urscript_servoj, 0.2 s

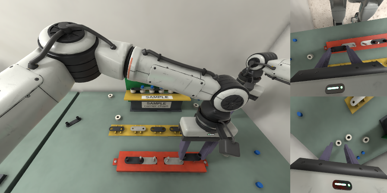R joints 93 46 -99 67 -86 85 -120, 566 -367 58, 0 0 -100, 64 77 0, 48. L joints 105 -12 -103 86 114 -75 98, 307 -138 83, -12 -1 -99, -10 100 0, 63. Torso joints 309. Base. Camera 153 9 484, 73 8 -68, 11 -99 0
servoj([1.6207, 0.8080, -1.7201, 1.1694, -1.4973, 1.4810, -2.0958]) # right
rq_move(160) # right
servoj([1.8344, -0.2108, -1.7904, 1.4971, 1.9813, -1.3100, 1.7122]) # left
rq_move(129) # left
set_torso([0.309])
set_base([0.000, 0.000, 0.0000])

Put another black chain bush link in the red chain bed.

servoj([1.8323, -0.2119, -1.7920, 1.4961, 1.9797, -1.3091, 1.7114]) # left
rq_move(155) # left
set_base([0.000, 0.000, -0.0001])
